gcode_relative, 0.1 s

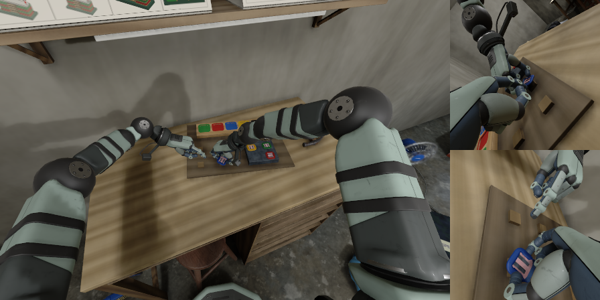R 578 -62 24, -2 -2 -100, 60 80 -3, 18, tips 14 18 91, 14 58 91, 5 38 53, -8 36 48. L 596 52 46, -2 -28 -96, 10 95 -28, 0, tips 27 -65 79, 24 -93 102, 5 -34 54, -8 -32 49. Base. Head -8 48. Camera 134 -11 589, 66 -9 -75, -14 -99 0

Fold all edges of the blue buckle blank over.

T1 G91 G1 X0.0 Y0.0 Z0.0 A0.2 B0.2 C6.0 S2.5
T2 G91 G1 X-0.1 Y1.9 Z0.2
